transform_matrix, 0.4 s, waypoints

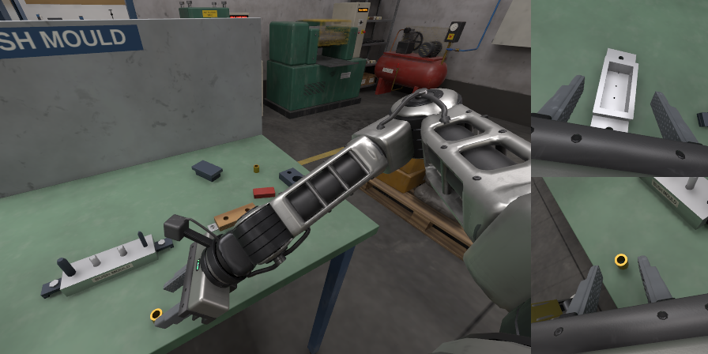R 354 -3 937, 29 67 -69, 92 -40 0, 46. L 538 361 952, 76 -11 -64, -14 -99 0, 84. Base. Camera 116 -44 1317, 70 -41 -58, -50 -86 0
right matrix: 0.271 0.918 0.289 0.354 0.629 -0.396 0.669 -0.003 0.728 0.000 -0.685 0.937; gripper: 0.046
left matrix: 0.634 -0.144 0.759 0.538 -0.090 -0.990 -0.112 0.361 0.768 0.002 -0.641 0.952; gripper: 0.084
base: 0.000 0.000 0.000

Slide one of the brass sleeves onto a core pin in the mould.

right matrix: 0.260 0.922 0.288 0.367 0.635 -0.388 0.668 0.024 0.728 0.009 -0.686 0.899
left matrix: 0.634 -0.144 0.759 0.538 -0.090 -0.990 -0.112 0.361 0.768 0.003 -0.641 0.952
